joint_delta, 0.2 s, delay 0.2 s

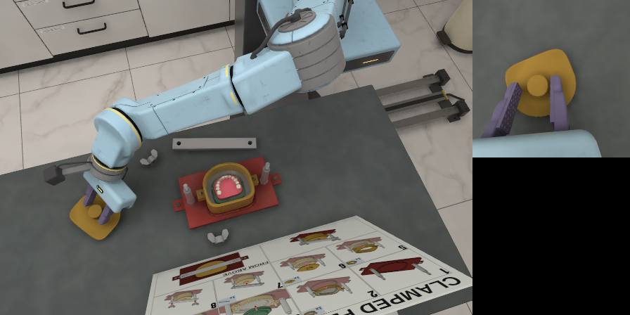R joints 28 65 -60 85 93 44 101, 425 -627 30, 34 -61 -72, -88 -48 -1, 40. Torso joints 501. Camera 688 -409 708, -38 12 -92, 27 96 1

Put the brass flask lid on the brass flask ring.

R500507503497509495499500
